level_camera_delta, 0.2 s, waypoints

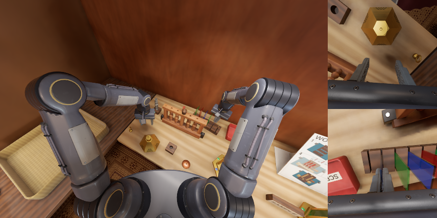R 370 662 451, 0 100 0, -77 0 64, 2. L -109 608 393, 0 100 0, -100 0 0, 55. Base. Head 0 50. Camera 769, 0 77 64, 100 0 0

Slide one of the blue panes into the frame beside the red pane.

R500466500500500500498 L500500500 B500500500
